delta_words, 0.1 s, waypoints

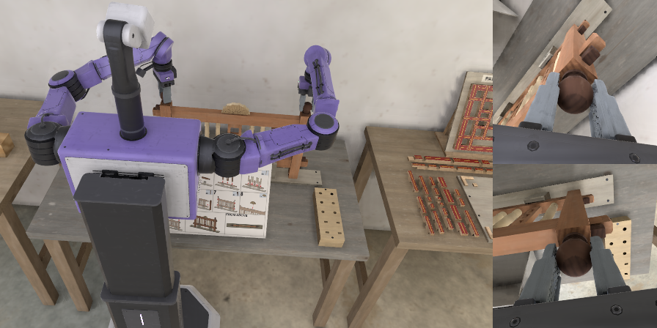R 294 888 1248, 0 100 0, 100 0 -1, 35. L -247 888 1267, 0 100 0, -47 0 88, 35. Base. Camera 1276, 5 69 72, 100 -7 0

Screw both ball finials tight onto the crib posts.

R down 1 cw 62 close 35 L right 0 cw 62 close 10 B500500500
